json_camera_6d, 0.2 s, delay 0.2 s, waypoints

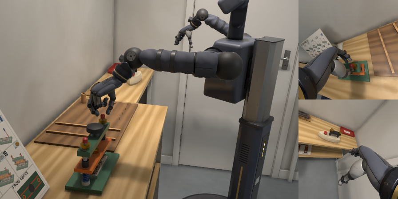R 219 -350 2044, -6 94 33, -77 -25 58, 96, tips 15 -12 123, 21 106 124, 4 106 125, -13 107 122, -28 104 102. L -166 42 1136, -5 94 35, 96 -4 27, 23, tips 15 -28 124, 24 -66 126, 7 -66 125, -10 -40 66, -22 -39 59. Base. Camera 621, 6 -94 -33
{"right": {"position": [0.219, -0.350, 2.044], "rotation": [-0.633, 0.224, -0.741, -0.772, -0.252, 0.584], "gripper": 0.096, "thumb": [0.015, -0.012, 0.123], "index": [0.021, 0.106, 0.124], "middle": [0.004, 0.106, 0.125], "ring": [-0.013, 0.107, 0.122], "little": [-0.028, 0.104, 0.102]}, "left": {"position": [-0.166, 0.042, 1.136], "rotation": [-0.265, -0.348, 0.899, 0.963, -0.044, 0.267], "gripper": 0.023, "thumb": [0.015, -0.028, 0.124], "index": [0.024, -0.066, 0.126], "middle": [0.007, -0.066, 0.125], "ring": [-0.010, -0.040, 0.066], "little": [-0.022, -0.039, 0.059]}, "base": [0.000, 0.000, 0.000]}

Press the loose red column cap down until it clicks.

{"right": {"position": [0.219, -0.350, 2.044], "rotation": [-0.640, 0.223, -0.735, -0.766, -0.255, 0.590], "gripper": 0.096, "thumb": [0.015, -0.012, 0.123], "index": [0.021, 0.106, 0.124], "middle": [0.004, 0.106, 0.125], "ring": [-0.013, 0.107, 0.122], "little": [-0.028, 0.104, 0.102]}, "left": {"position": [-0.166, 0.038, 1.135], "rotation": [-0.265, -0.341, 0.902, 0.963, -0.047, 0.265], "gripper": 0.018, "thumb": [0.015, -0.032, 0.124], "index": [0.024, -0.060, 0.126], "middle": [0.007, -0.062, 0.125], "ring": [-0.010, -0.039, 0.065], "little": [-0.021, -0.039, 0.058]}, "base": [0.000, 0.000, -0.001]}
